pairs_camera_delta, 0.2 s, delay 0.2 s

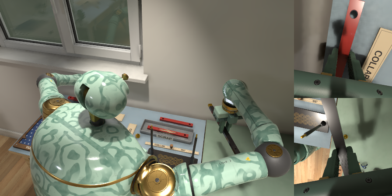R 327 133 960, 1 78 63, 99 -11 11, 17. L -407 16 1552, 8 60 80, -26 79 -56, 22. Base. Camera 1032, -1 -77 -64

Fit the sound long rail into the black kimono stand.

R: position x=+0 y=+0 z=-1 rotation rx=+0.1 ry=+0.0 rz=+0.0 grip=-17 | L: position x=-15 y=-46 z=-90 rotation rx=-0.1 ry=+0.1 rz=-0.1 grip=-22
